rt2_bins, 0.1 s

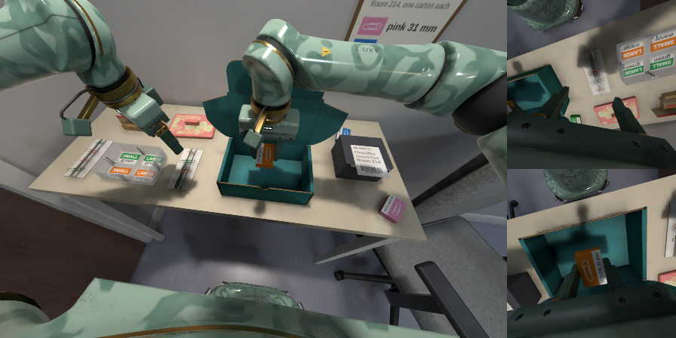R 468 14 111, 0 0 -100, 0 100 0, 41. L 451 248 149, 13 -8 -99, 50 86 0, 80. Base. Camera 204 11 433, 56 7 -83, 12 -99 0

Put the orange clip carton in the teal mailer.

0 128 113 125 128 128 128 165 128 128 128 128 128 128 70 128 128 128
